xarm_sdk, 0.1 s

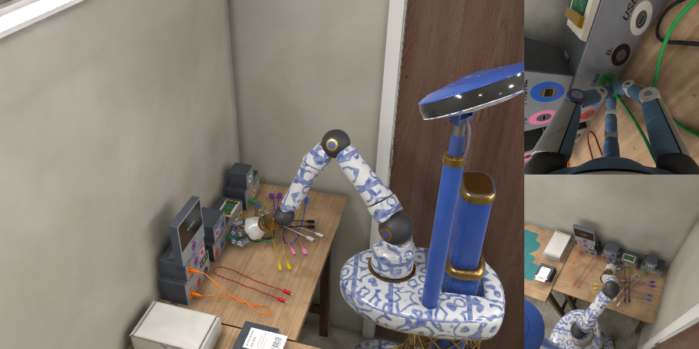R 647 -101 874, 81 -12 -57, -56 11 -82, 2, tips 0 -4 144, 10 4 145, -10 5 146. Base. Camera 140 1453 2189, 20 -82 -54, -98 -21 -4
arm.set_servo_cartesian([647.2, -100.7, 873.9, -124.9, 1.0, -99.2])
arm.set_gripper_position(11)
arm.move_thumb(0.0, -4.5, 144.0)
arm.move_index(10.1, 3.9, 145.4)
arm.move_middle(-10.5, 4.6, 145.6)
base.move(0.0, 0.0, 0.0)

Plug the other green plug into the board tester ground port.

arm.set_servo_cartesian([651.4, -102.2, 873.8, -124.6, 1.0, -99.3])
arm.set_gripper_position(36)
arm.move_thumb(0.0, -2.8, 143.2)
arm.move_index(-15.0, -1.5, 129.7)
arm.move_middle(15.5, -1.4, 128.8)
base.move(-0.1, 0.0, 0.0)
